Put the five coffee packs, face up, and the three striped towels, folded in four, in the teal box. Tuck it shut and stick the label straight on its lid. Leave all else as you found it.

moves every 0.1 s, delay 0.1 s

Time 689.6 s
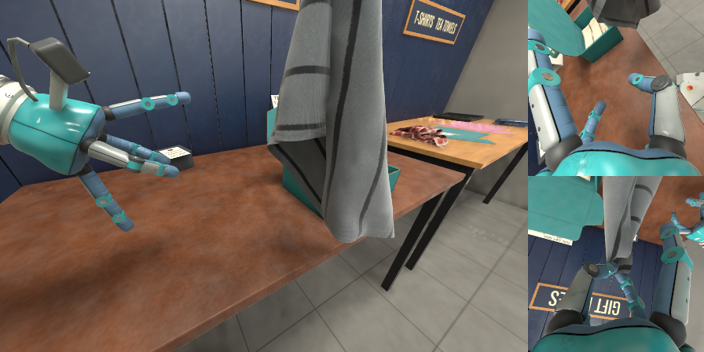C528 R519462308467571563407465490000t500494622i575500622m500506622r424500622e604445283 L466528306571557541557489418050t500531623i596500608m500469623r404500608e362477255 E500528

B501535563
R499499500 B500537561
B500540553
B499542550
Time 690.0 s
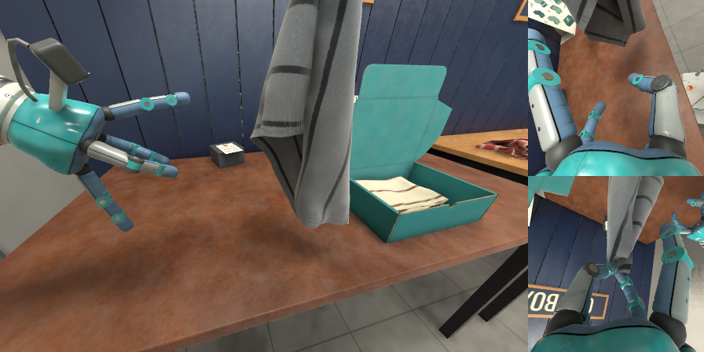C528 R519462308467570563407465490000t500494622i575500622m500506622r424500622e604445284 L466528306571557541556489418050t500531623i596500608m500469623r404500608e362477254 E500528

B499545545
B498547541
B498549534
B497551530
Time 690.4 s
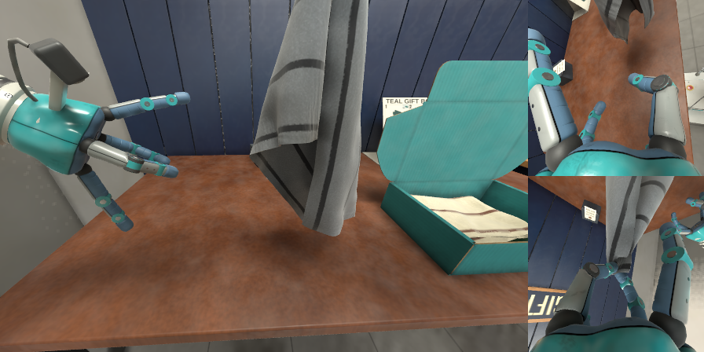C528 R519462308467571563407465490000t500494622i575500622m500506622r424500622e605445283 L466528306571557541556489418050t500531623i596500608m500469623r404500608e362477255 E500528

B497553524
B497554525
B497555528
B498555527
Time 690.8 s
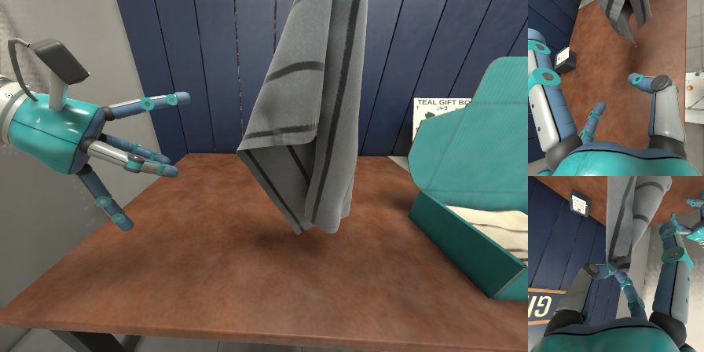C528 R519462308467571563407465490000t500494622i575500622m500506622r424500622e606444280 L466528306571557541556489418050t500531623i596500608m500469623r404500608e363477257 E500528

B499556528
hold
R501499500 L501499501500501500500 B509558503
B523558496
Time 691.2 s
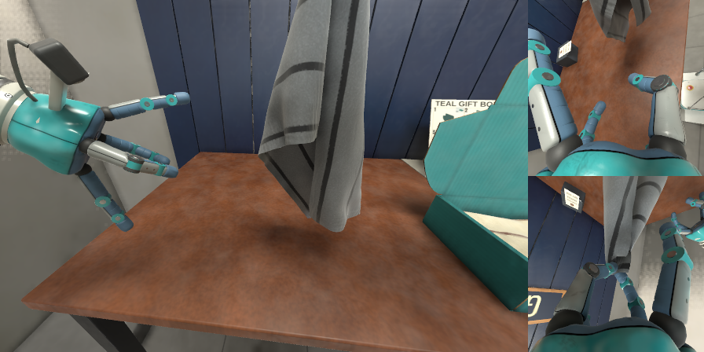C528 R519462308467570563407465490000t500494622i575500622m500506622r424500622e605445283 L466528306571557541556489418050t500531623i596500608m500469623r404500608e363476257 E500528

B539557472
R501502508499501500500 B550555460
L502500503 B557553453
L501499499 B560552450
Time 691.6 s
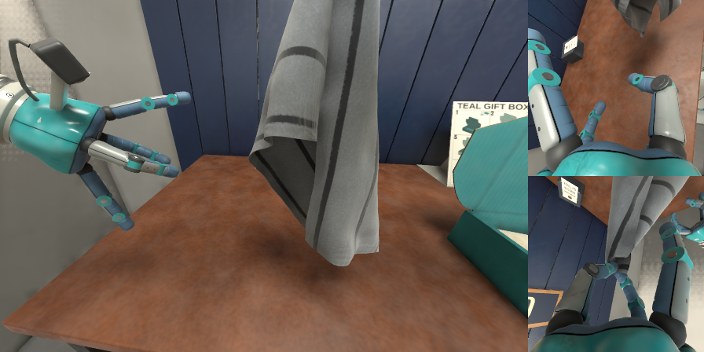C528 R520462308467571563407465491000t500494622i575500622m500506622r424500622e607444282 L466528306571557541556489418050t500531623i596500608m500469623r404500608e364476262 E500528

R500497496 B558550451
B551548454
B541547458
B527546464
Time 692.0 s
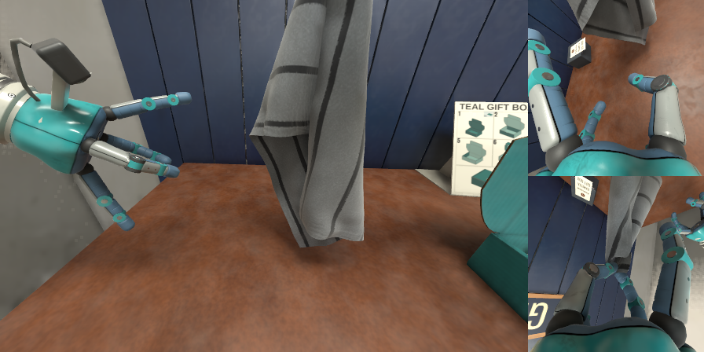C529 R520462308467571563407465491000t500494622i575500622m500506622r424500622e607444280 L466528306571558540556489418050t500531623i596500608m500469623r404500608e363476259 E500528

R499497495
hold
hold
hold
